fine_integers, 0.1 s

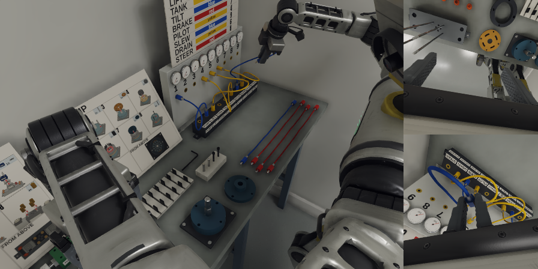R 496 -413 245, 37 -15 -92, -61 70 -36, 15. L 386 406 317, 0 0 -100, 0 -100 0, 110. Base. Camera 117 502 735, 45 -60 -67, -82 -57 -4
49571,-41346,24526,-10307,26232,-4095,1492,38635,40580,31724,31414,6,10,11000,0,0,0

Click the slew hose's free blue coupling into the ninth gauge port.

52400,-45738,24449,-7227,25951,-5208,0,38669,40572,31712,31415,6,7,11000,20,-5,0
